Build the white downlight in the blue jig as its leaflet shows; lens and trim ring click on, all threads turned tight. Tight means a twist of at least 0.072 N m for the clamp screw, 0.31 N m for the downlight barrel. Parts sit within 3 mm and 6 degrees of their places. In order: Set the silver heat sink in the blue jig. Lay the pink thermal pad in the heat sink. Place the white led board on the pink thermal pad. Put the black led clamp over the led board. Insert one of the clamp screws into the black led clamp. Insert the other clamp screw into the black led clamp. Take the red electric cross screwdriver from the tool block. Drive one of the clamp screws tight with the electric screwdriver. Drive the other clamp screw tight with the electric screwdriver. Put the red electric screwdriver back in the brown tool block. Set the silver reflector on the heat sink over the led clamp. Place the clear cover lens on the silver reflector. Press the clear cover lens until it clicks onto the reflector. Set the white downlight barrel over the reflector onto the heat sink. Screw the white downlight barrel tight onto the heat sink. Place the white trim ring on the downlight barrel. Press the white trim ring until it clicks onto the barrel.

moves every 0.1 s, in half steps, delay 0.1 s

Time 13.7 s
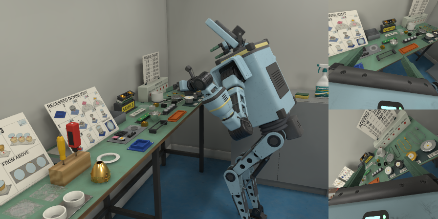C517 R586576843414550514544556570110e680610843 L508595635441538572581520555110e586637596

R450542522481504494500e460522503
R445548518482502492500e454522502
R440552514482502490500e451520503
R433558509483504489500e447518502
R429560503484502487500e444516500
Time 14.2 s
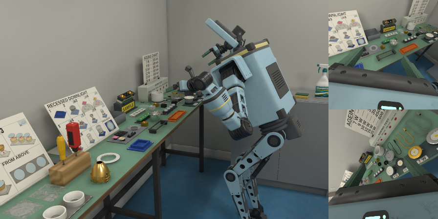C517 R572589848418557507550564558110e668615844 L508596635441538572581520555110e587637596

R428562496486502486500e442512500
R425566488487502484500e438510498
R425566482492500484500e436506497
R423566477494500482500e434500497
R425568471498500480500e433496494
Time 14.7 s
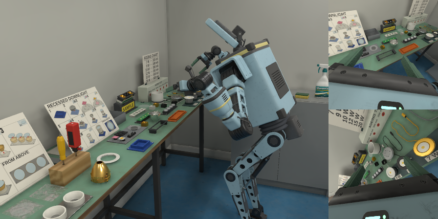C517 R552607845428569501560562551110e652618844 L508595635441538572581520555110e587637596

R431564469502500479500e434494492
R433564468507500479500e434490492
R438560468508500480500e437484491
R443554470512500481500e439480490
R449552472514500482500e442480489
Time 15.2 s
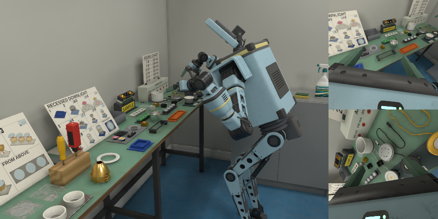C517 R533624837443582504571547553110e634616842 L508595635441538572581520555110e586637596

R454548475516500483500e444480488
R459542479520500484500e447476487
R465536485521500485500e452472486
R469530491522502488500e457478484
R474526496522502488500e459478485
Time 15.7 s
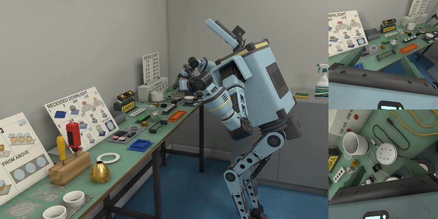C517 R522636832456588518577526559110e619610839 L508595635441538572581520555110e586637596

R477522499522502489500e464476487
R481514503521502491500e470476488
R483510504518500492500e475480487
R487508505516500494500e478480491
R490506504515502495500e482484492
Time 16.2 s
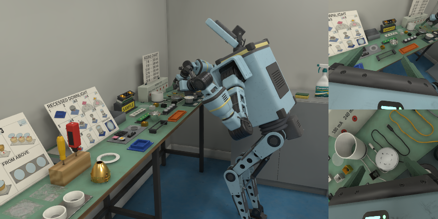C517 R516640832465587535579507561110e609604835 L508595635441538572581520555110e587637596

R491502505512502498500e486490492
R492500503509500499500e490492494
R496500505507500499500
R499502502
hold
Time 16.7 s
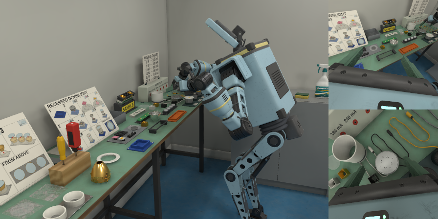C517 R515641833467584544579500561110e606601833 L508595635441538572581520555110e587637596

hold
R498514506
R497530512
R497548518
R494556519
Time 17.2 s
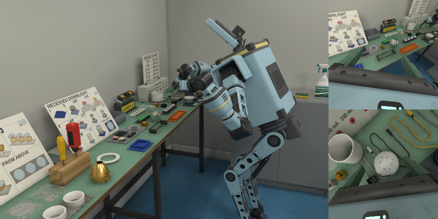C517 R514645835467584543579500561110e606602833 L508595635441538572581520555110e587637596

R496558514498500499500
R498552506
R499544502
R499534502
R500518500
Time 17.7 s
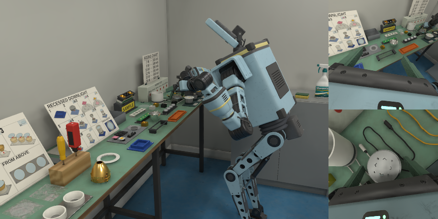C517 R514659838467584543580500561110e606608831 L508595635441538572581520555110e587637596

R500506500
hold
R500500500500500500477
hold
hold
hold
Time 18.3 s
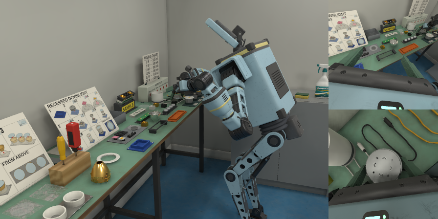C517 R514661838467584543579500561095e607610831 L508595635441538572581520555110e587637596

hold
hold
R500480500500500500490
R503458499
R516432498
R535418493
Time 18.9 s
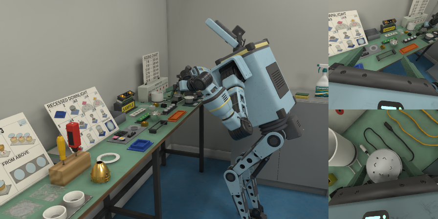C517 R514655837467584543579500561095e607608832 L508595635441538572581520555110e587637596

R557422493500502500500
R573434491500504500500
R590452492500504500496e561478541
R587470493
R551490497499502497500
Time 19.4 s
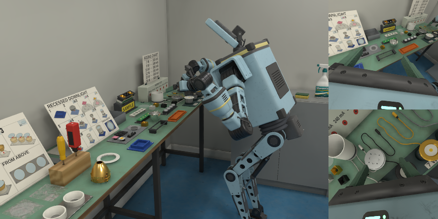C517 R532637835467584544581501559087e618601841 L508596635441538572581520555110e587637596

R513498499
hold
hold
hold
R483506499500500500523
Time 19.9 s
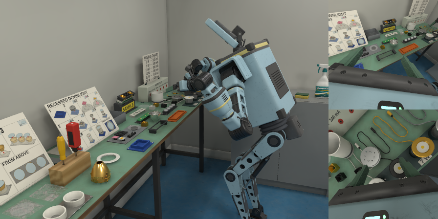C517 R536636835468584544581500559087e623600843 L508595635441538572581520555110e586637596

R460514498500498500500
R434522498
R419526497502496501500
R428522496
R451516499
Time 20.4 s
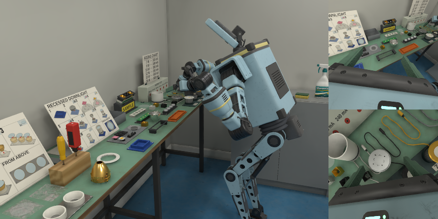C517 R521641834467584543580500560110e613601838 L508595635441538572581520555110e586637596

R476508501
R492502499
hold
R500500500
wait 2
R498512504
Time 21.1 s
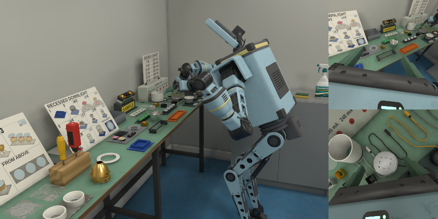C517 R517643835467584543580500561110e608602834 L508595635441538572581520555110e586637596

R495528507
R491544511
R490552513
R494554510
R496546505
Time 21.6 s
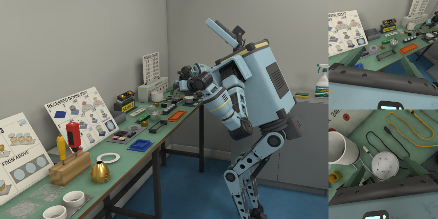C517 R515651837467584543580500561110e607606833 L508595635441538572581520555110e586637596

R499540502
R500530500
R501518498
hold
hold
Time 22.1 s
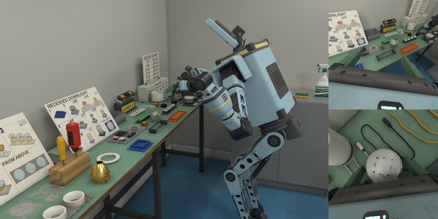C517 R515661837467584544580500561110e607610832 L508595635441538572581520555110e586637596

R500498500500500500477
hold
hold
hold
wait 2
R500482500500500500490
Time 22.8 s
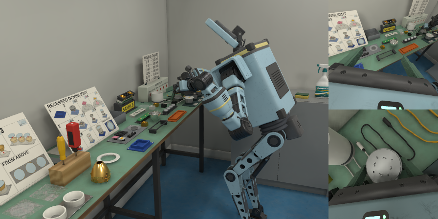C517 R515660837467584544580500561094e607610832 L508595635441538572581520555110e586637596

R502460501
R516432498
R537418494
R556416491500502500500
R570426488500504500500e546466536
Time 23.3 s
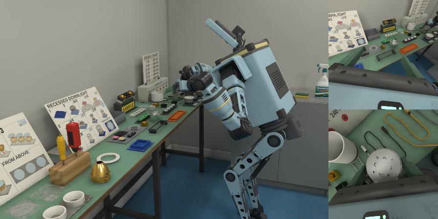C517 R520646836467584544580500561094e610605835 L508595635441538572581520555110e586637596

R587450488500506500500
R598474489500506500500
R605492492500508500500
R606498496498510499500
R606498501499510497500
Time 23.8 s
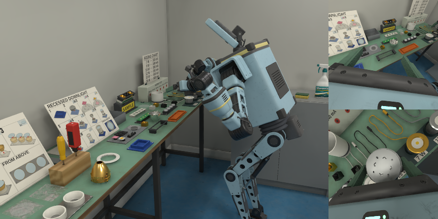C517 R544636833469584545583501556094e626601844 L508595635441538572581520555110e586637596

R598490504501508498500
R576488504500506500500
R553490503
R525494502
R508496501501502498500
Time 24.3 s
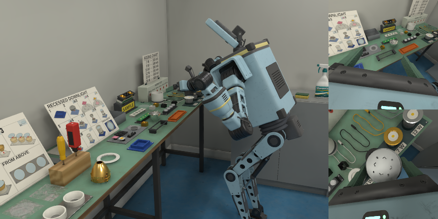C517 R564634834472584547586500552094e643600849 L508595635441538572581520555110e586637596

hold
hold
hold
B500501500
B500503501
B499505502
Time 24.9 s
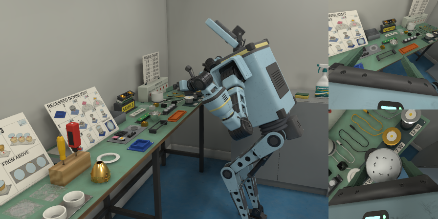C517 R564634834473584547586500551094e644599849 L508595635441538572581520555110e586637596

B499507502
B499509502
B499511503
B499513504
B498515505
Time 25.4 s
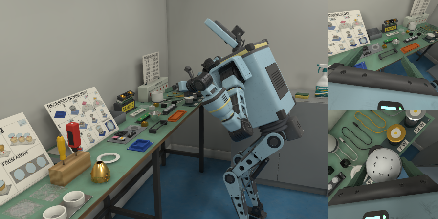C517 R561634829472584547586500552094e641599845 L507595629441538571580520556110e586637592

B498516505
B498518505
B498520506
B498522507
B497524507
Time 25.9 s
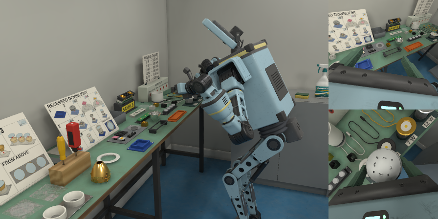C517 R554634819471584546585500553094e634599837 L504595618439538570579520558110e584637583

B497526507
B497527508
B497528508
B496529509
B496531509
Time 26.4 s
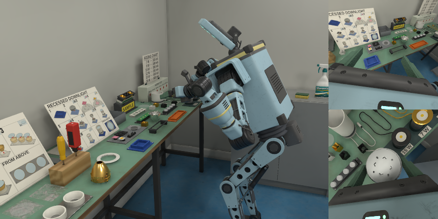C517 R545634803470584545583500556094e624599824 L501595601437538568577520560110e581637568

B496532510
B496534510
B496535510
B496536510
B496537511
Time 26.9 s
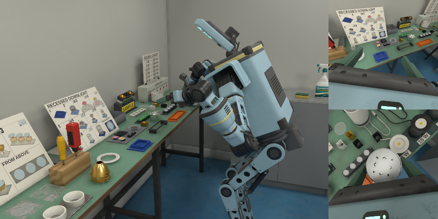C517 R534634783468584544581500559094e612599808 L497595580435538566575520563110e579637550

B496538511
B495538511
B495539512
B495540512
B495540512
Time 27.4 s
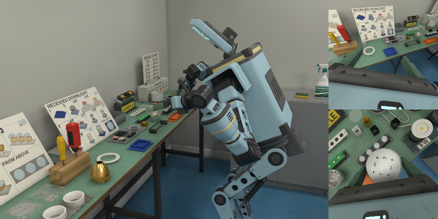C517 R522634760466584543578500562094e599599788 L494595555432538563572520566110e577637529

B495541512
B496541512
B496541512
B495541512
B495541512
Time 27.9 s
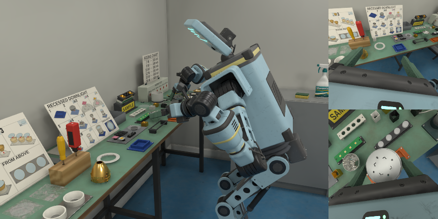C517 R510634735465584541575500566094e586599766 L491595529429538560569520569110e575637507

B495541512
B495541512
B495541512
B495540512
B495540512
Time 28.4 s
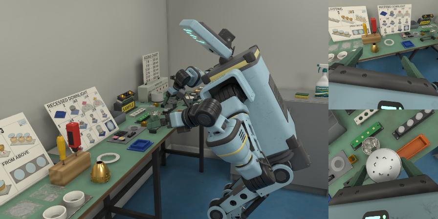C517 R499634709463584540572500569094e574599744 L490595502427538556566520572110e575637484

B495539512
B496538511
B496537511
B496537511
B496536511
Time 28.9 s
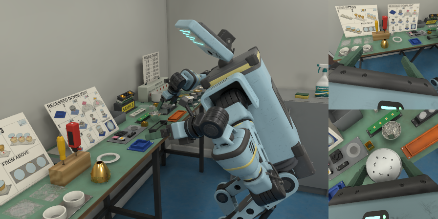C517 R490634684461584538569500572094e564599722 L490595477424538553563520575110e576637463

B496535510
B496533510
B496532510
B496532509
B496530509
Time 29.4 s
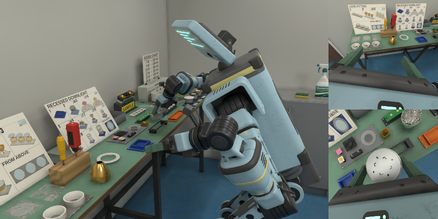C517 R484634662460584536566500575094e555599702 L491595455422538550560520577110e578637444

B497528508
B497527508
B497526507
B497524507
B497522507
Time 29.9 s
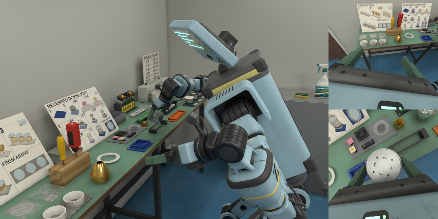C517 R479634644459584535564500577094e549599686 L493595437421538548558520579110e579637428

B498520506
B498518505
B498516505
B498515505
B499513504
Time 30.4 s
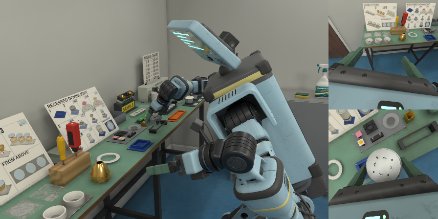C517 R476634631458584534563500578094e545599674 L494595425420538546556520580110e581637417

B499511503
B499509502
B499507502
B500505502
hold
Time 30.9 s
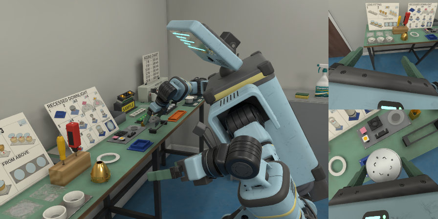C517 R474634625457584534562500579094e543599668 L495595419419538545555520581110e582637412

hold
hold
hold
hold
hold
